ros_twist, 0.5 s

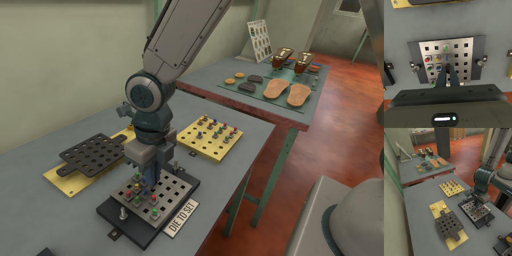R 469 120 70, 0 0 -100, 9 -100 0, 8. Base. Camera 208 360 448, 48 -69 -55, -78 -62 9

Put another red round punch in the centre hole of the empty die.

twist: {linear: {x: 0.000, y: 0.001, z: -0.010}, angular: {x: 0.00, y: 0.00, z: 0.00}}
gripper: {position: 0.000}
cmd_vel: {linear: {x: 0.000, y: 0.000}, angular: {z: 0.000}}
